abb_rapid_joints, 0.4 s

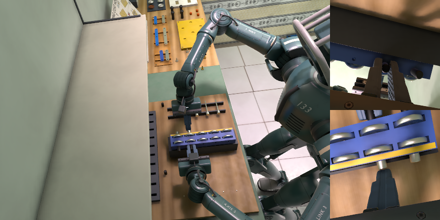R joints 115 30 -116 95 -57 59 143, 480 -61 89, 0 34 -94, 100 -1 0, 0. L joints 72 47 -81 95 -38 45 -74, 480 39 85, -1 -94 -34, 100 -1 -1, 11. Torso joints 249. Base. Camera 522 566 969, 4 -64 -77, -99 7 -11
T_ROB_R: MoveAbsJ [114.6,30.1,-116.2,95.1,-57.4,59.1,143.1], vmax, fine, tool0;
T_ROB_R: g_MoveTo 0.0;
T_ROB_L: MoveAbsJ [72.0,47.0,-81.1,95.2,-37.7,45.2,-73.6], vmax, fine, tool0;
T_ROB_L: g_MoveTo 10.8;
Set_torso [249.4];
Set_base [0.0,0.0,0.0];

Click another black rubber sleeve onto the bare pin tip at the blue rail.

T_ROB_R: MoveAbsJ [114.5,30.1,-116.3,95.2,-57.5,59.1,143.2], vmax, fine, tool0;
T_ROB_L: MoveAbsJ [71.8,47.4,-80.9,95.2,-37.5,45.5,-73.9], vmax, fine, tool0;
T_ROB_L: g_MoveTo 21.8;
